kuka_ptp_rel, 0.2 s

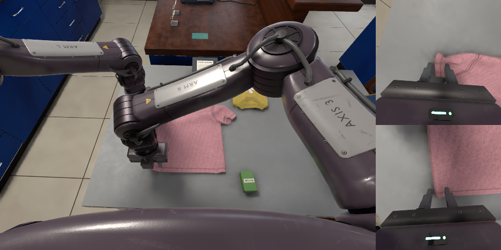R joints 94 -11 -112 91 -67 3 13, 339 116 25, 0 0 -100, 0 -100 0, 31. L joints 99 27 -124 82 -61 12 -6, 540 175 26, 0 0 -100, 47 -88 0, 31. Torso joints 728. Base. Head 0 57. Camera 126 2 605, 54 0 -84, 0 -100 0

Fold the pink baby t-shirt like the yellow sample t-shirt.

R: PTP_REL {A1 -0.87, A2 -0.29, A3 -0.81, A4 -0.55, A5 0.61, A6 -0.65, A7 -0.23}
L: PTP_REL {A1 -0.99, A2 -0.35, A3 -0.26, A4 -0.73, A5 0.74, A6 -0.41, A7 -0.17}
